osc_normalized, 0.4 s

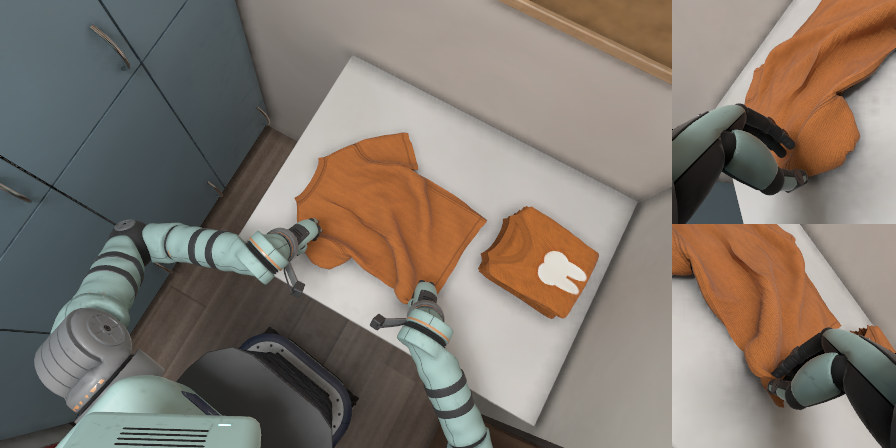R 456 -107 45, -17 -2 -98, 95 24 -17, 0, tips 14 35 103, 17 47 105, 3 45 104. L 420 141 53, -4 0 -100, -100 1 4, 25, tips 12 -20 105, 18 -58 106, 4 -58 106. Base. Camera 282 -43 1146, 18 14 -97, 62 -79 0

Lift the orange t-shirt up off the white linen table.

[0.000, 0.000, 0.000, 0.000, 0.000, 0.000, 1.00, 0.000, 0.000, 0.000, 0.000, 0.000, 0.000, 0.000, 0.000, 0.000, 0.000, -0.008, -0.130, 0.004, -0.013, 0.010, 0.41, 0.006, -0.006, 0.000, 0.000, 0.000, 0.000, 0.000, 0.000, 0.000, 0.000, 0.000, 0.000]
